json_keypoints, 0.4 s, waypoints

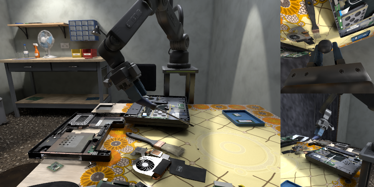R 186 474 872, -54 7 -84, -31 -94 13, 30. Camera 124 1058 1032, 9 -96 -25, -100 -9 -2
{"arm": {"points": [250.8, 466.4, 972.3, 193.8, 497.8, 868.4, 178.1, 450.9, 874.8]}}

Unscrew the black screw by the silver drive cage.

{"arm": {"points": [274.5, 448.1, 1060.4, 260.7, 460.5, 941.4, 255.8, 440.8, 941.7]}}
